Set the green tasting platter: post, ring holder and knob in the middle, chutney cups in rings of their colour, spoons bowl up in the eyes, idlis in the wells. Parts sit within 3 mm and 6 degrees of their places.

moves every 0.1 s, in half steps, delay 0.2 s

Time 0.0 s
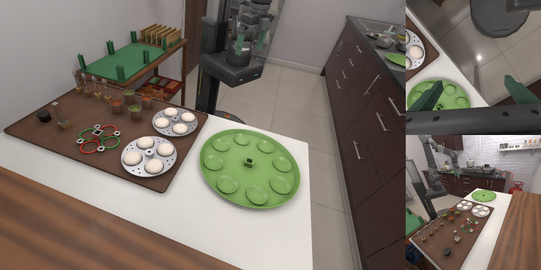C542 R549569454500600500577500564110e561467535

hold
B501499497
B503495488
R500500500 B506490476
B508485464
B511480453
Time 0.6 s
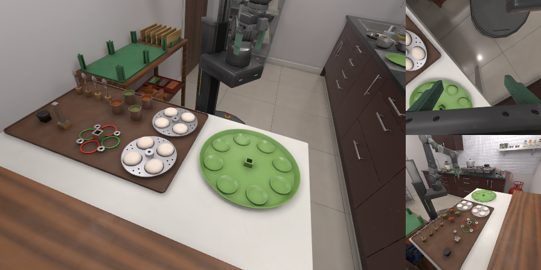C542 R545569452500600500579500561110e559467532

B513476443
B515473435
B516470429
B516468425
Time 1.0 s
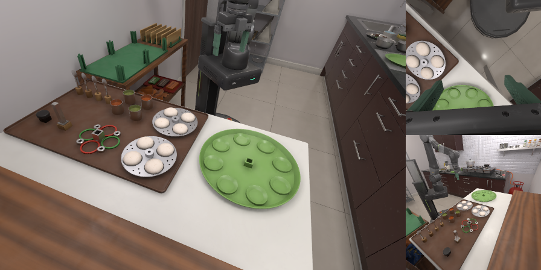C542 R523569444500600500588500547110e550467521

B516467422
B517467422
B517468424
B516470427
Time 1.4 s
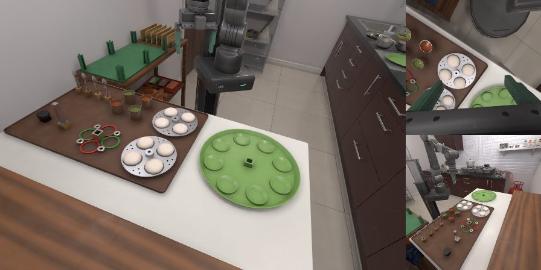C542 R490569439500600500597500526110e534467508

B514472433
B513475440
B512479450
B510484460
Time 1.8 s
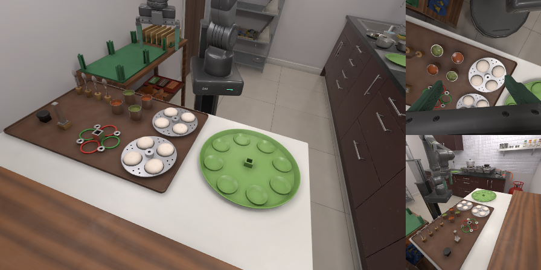C542 R460569442500600500600500506110e518467500

B507488471
B503493483
hold
hold
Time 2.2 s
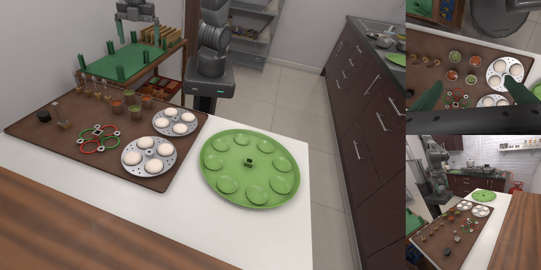C542 R447569444500600500600500497110e510467497

R504498500
hold
hold
R483506484500502500460
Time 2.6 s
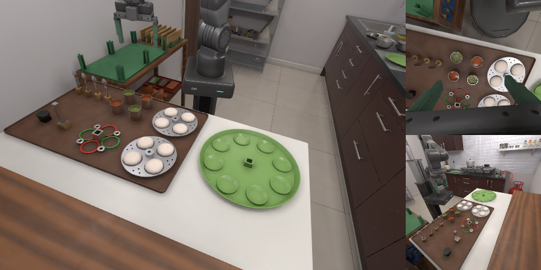C542 R448569445500600500600500497110e510467497

R463512467500506500460
R440522449500510500460
R427526439500510500500
R420528433500510500460
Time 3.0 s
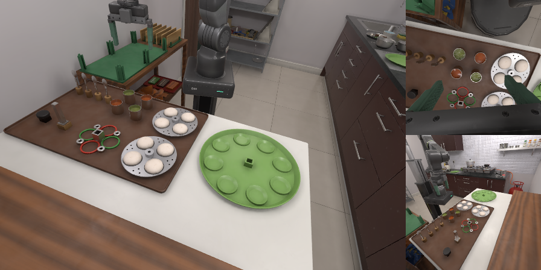C542 R440572438500600500600500493107e503469490

R420526433500512502460
R422526433500512502474
R422526433498512502500
R420526431498512502500
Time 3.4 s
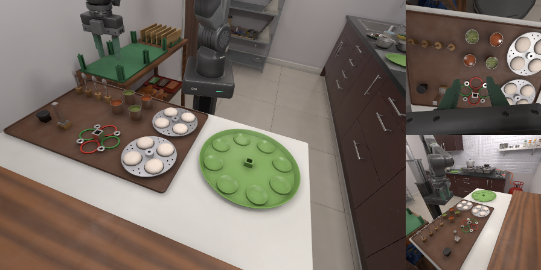C542 R423578423501600501599500484040e488477473

R422526433500512502500
R422526433500512502500
R424526433498512500500
R431524440498510500500
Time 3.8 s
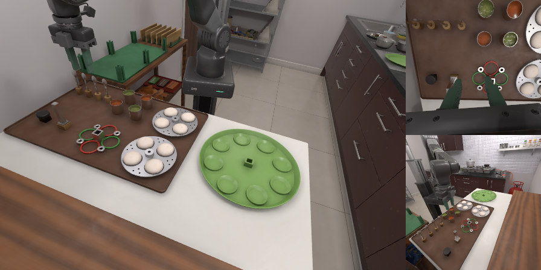C542 R406584408500600501597500476040e474489459

R440520451500508502500
R457514464500506502500
R472508477498504502500
R489502489
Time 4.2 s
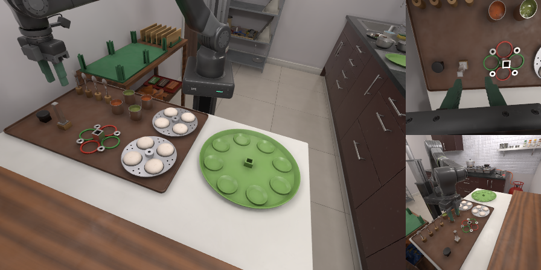C542 R393589397500600501595500469040e464503449

R498498498
hold
hold
hold
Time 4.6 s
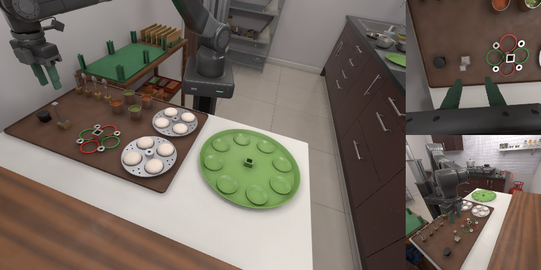C542 R391589395500600500595500469040e463505448

hold
R504496504
hold
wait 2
R485522509500502500500
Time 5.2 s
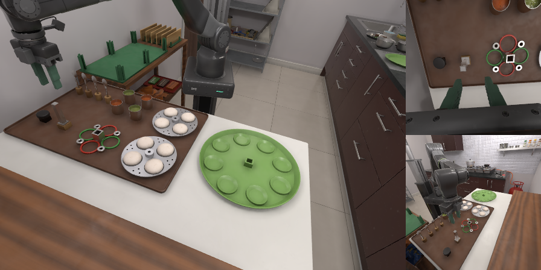C542 R391589395500600500595500469040e463504449

R471550515
R471578515500502500500
R481588510500502500500
R491580507
R500560504
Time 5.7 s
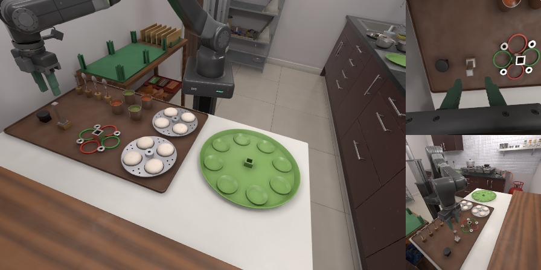C542 R386601398500600500595500467040e457512446

R504538502
R502526500
R502514500
hold
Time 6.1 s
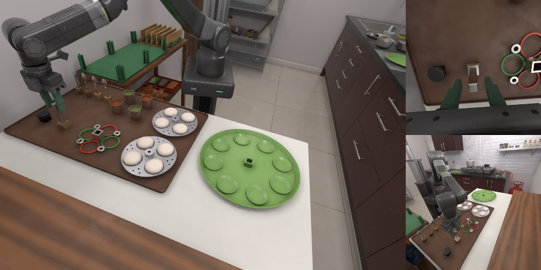C542 R385614398500600500594500467040e455516445

hold
R502498502500500500470
hold
hold
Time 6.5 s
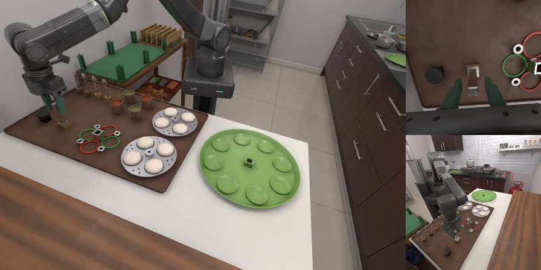C542 R385615398500600500594500467040e454516444

hold
hold
hold
R502496502500500500495
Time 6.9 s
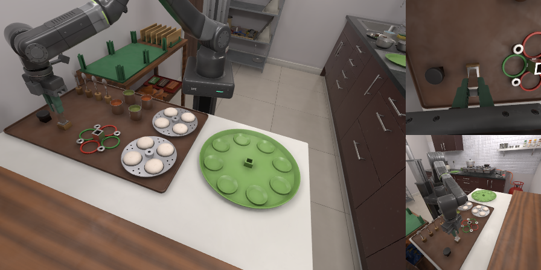C542 R385615398500600501594500467015e454516444

R502496502500500500504
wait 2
R502466502
R506434501
R524424498
R547436494
R575452488
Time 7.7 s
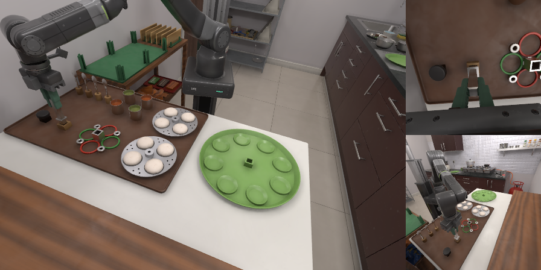C542 R386606398500600500594500467015e458511446

R596468484
R608482483
R608490483
R608494483
